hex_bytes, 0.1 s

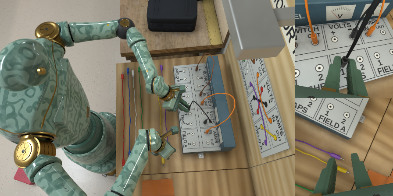R 17 956 177, 38 92 5, 63 -22 -74, 26. L 101 994 362, 66 71 -25, -36 0 -93, 12. Base. Camera 1109, -7 92 39, 100 8 0

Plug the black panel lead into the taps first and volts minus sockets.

7D88077F98027F27EBC39806803834800800800FFF800800800
